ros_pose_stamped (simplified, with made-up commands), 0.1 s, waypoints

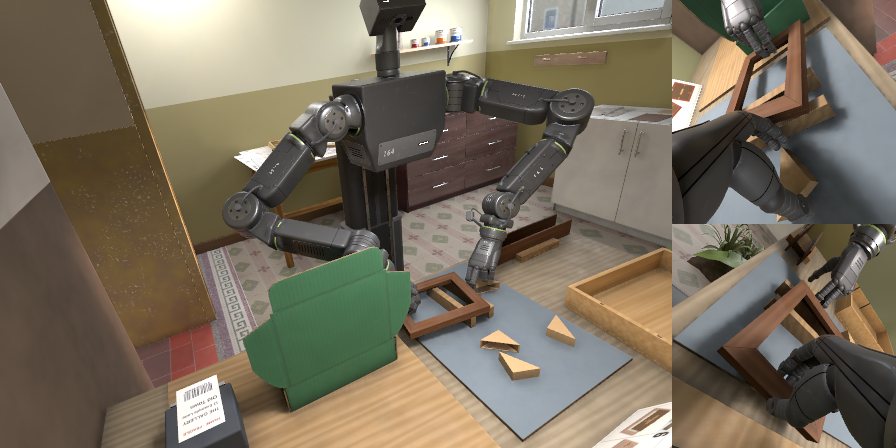R 353 -213 870, 11 -13 -98, 19 98 -11, 18, tips 13 24 104, 19 55 105, 4 55 104, -9 36 47, -18 35 43. L 363 32 861, -5 13 -99, -31 94 14, 64, tips 13 -1 104, 20 -78 105, 5 -77 105, -8 -34 55, -18 -33 50. Base. Camera 909 -593 1442, -83 36 -43, 46 88 -13
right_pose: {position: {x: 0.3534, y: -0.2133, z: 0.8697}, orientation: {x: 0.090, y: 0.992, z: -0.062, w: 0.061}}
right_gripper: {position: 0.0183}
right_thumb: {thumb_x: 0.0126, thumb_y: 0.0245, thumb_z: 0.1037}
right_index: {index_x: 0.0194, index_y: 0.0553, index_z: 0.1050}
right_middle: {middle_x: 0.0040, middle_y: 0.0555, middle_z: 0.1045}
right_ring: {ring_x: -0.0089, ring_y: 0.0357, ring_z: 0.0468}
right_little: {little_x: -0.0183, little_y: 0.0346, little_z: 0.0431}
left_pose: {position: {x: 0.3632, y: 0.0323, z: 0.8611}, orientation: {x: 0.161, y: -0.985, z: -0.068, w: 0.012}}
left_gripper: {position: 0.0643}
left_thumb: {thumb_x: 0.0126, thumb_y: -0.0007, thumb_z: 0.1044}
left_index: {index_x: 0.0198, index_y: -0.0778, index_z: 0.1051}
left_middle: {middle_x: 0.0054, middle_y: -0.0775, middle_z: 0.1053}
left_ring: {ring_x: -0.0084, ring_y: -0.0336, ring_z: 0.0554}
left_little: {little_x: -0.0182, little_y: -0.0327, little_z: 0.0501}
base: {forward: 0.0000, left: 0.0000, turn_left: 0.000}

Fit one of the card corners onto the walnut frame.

right_pose: {position: {x: 0.3534, y: -0.2126, z: 0.8699}, orientation: {x: 0.090, y: 0.992, z: -0.062, w: 0.061}}
right_gripper: {position: 0.0038}
right_thumb: {thumb_x: 0.0136, thumb_y: 0.0505, thumb_z: 0.0937}
right_index: {index_x: 0.0178, index_y: 0.0408, index_z: 0.1001}
right_middle: {middle_x: 0.0041, middle_y: 0.0418, middle_z: 0.0988}
right_ring: {ring_x: -0.0081, ring_y: 0.0351, ring_z: 0.0471}
right_little: {little_x: -0.0177, little_y: 0.0338, little_z: 0.0437}
left_pose: {position: {x: 0.3628, y: 0.0320, z: 0.8458}, orientation: {x: 0.161, y: -0.985, z: -0.067, w: 0.010}}
left_gripper: {position: 0.0633}
left_thumb: {thumb_x: 0.0128, thumb_y: -0.0015, thumb_z: 0.1043}
left_index: {index_x: 0.0196, index_y: -0.0773, index_z: 0.1054}
left_middle: {middle_x: 0.0054, middle_y: -0.0780, middle_z: 0.1053}
left_ring: {ring_x: -0.0084, ring_y: -0.0336, ring_z: 0.0548}
left_little: {little_x: -0.0171, little_y: -0.0327, little_z: 0.0502}
base: {forward: -0.0001, left: 0.0000, turn_left: 0.000}
